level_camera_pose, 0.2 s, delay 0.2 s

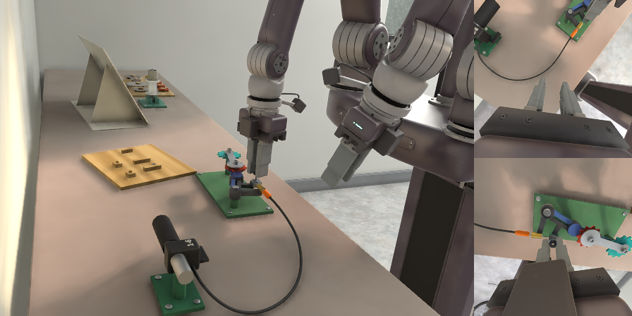R 69 338 866, 0 100 0, -65 0 76, 15. L 181 256 657, -29 92 26, 67 0 75, 30. Base. Camera 419, 3 34 94, 100 -7 0
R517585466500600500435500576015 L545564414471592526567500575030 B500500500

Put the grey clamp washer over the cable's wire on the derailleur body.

R517587466500600500435500576000
